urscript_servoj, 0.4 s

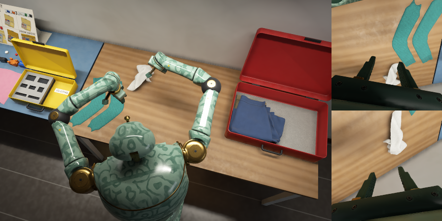R joints 115 37 -103 86 -123 83 -109, 650 -218 266, 47 -1 -88, 61 73 31, 55. L joints 106 18 -82 93 131 -120 60, 505 39 273, 12 -1 -99, 82 57 9, 55. Torso joints 291. Base. Camera -205 -58 1457, 43 -10 -90, -26 -97 -2
servoj([2.0103, 0.6478, -1.7993, 1.5025, -2.1442, 1.4421, -1.8983]) # right
rq_move(127) # right
servoj([1.8471, 0.3113, -1.4334, 1.6164, 2.2830, -2.0904, 1.0496]) # left
rq_move(128) # left
set_torso([0.291])
set_base([0.000, 0.000, 0.0000])

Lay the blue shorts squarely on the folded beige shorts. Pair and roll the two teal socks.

servoj([2.0114, 0.6495, -1.7995, 1.5057, -2.1450, 1.4427, -1.8971]) # right
servoj([1.8482, 0.3113, -1.4337, 1.6184, 2.2837, -2.0902, 1.0515]) # left
set_base([0.035, 0.065, 0.1316])
